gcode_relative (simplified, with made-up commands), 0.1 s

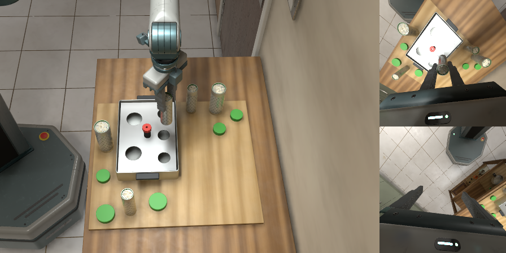R 441 -280 321, 0 0 -100, 0 100 0, 128. L 580 401 237, 1 1 -100, -18 98 1, 35. Base. Camera 1124 -74 1252, -37 39 -85, 68 73 4

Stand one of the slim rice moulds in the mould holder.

T2 G91 G1 X-1.2 Y-0.3 Z-10.6 A0.0 B0.0 C0.0 S0.0
